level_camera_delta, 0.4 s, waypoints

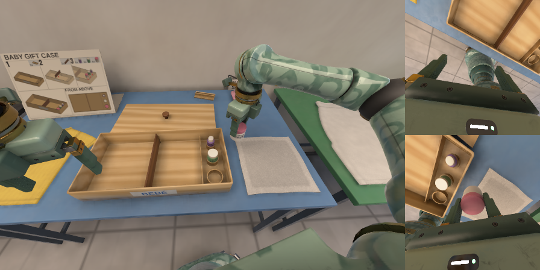R 123 350 345, 0 100 0, 68 0 73, 47. L -276 263 129, 0 100 1, 95 0 30, 110. Base. Head -18 48. Camera 496, 0 74 67, 100 0 0

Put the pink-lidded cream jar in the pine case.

R424512387498496501495 L500500500 B500500500
